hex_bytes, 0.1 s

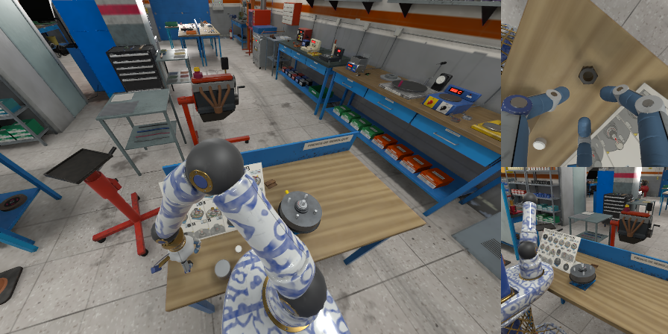R -242 723 205, 1 100 0, -34 1 94, 44, tips 0 -30 147, 26 15 146, -26 15 147. Base. Head -15 46. Camera 1616, 0 72 70, 100 0 0

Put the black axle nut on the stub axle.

8447F186D8028017D3AFB800800800800800800800800800800800800800800
